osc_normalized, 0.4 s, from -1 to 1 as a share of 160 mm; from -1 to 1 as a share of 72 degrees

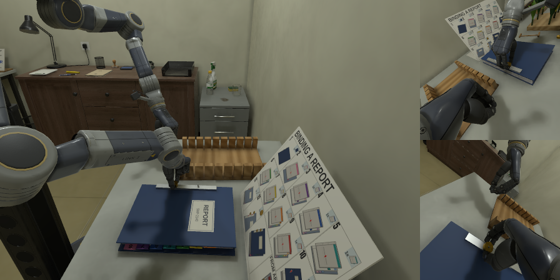R 427 -38 59, 0 -1 -100, 10 99 -1, 17, tips 14 31 123, 24 62 124, 6 64 125, -10 42 56, -22 42 51. L 370 144 99, -21 -21 -96, -85 52 7, 0, tips 15 -42 124, 22 -51 126, 4 -49 125, -12 -51 122, -28 -53 109. Base. Camera 519 -672 561, 4 88 -48, 100 -4 1

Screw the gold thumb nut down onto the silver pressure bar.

[-0.005, -0.001, 0.000, 0.002, 0.000, -0.452, 0.95, 0.000, 0.000, 0.000, 0.000, 0.000, 0.000, 0.000, 0.000, 0.000, 0.000, 0.000, 0.000, 0.000, 0.000, 0.000, 0.000, 0.000, 0.000, 0.000, 0.000, 0.000, 0.99, 0.000, 0.000, 0.000, 0.000, 0.000, 0.000, 0.000, 0.000, 0.000, 0.000, 0.000, 0.000, 0.000, 0.000, 0.000, 0.000, 0.000, 0.000]
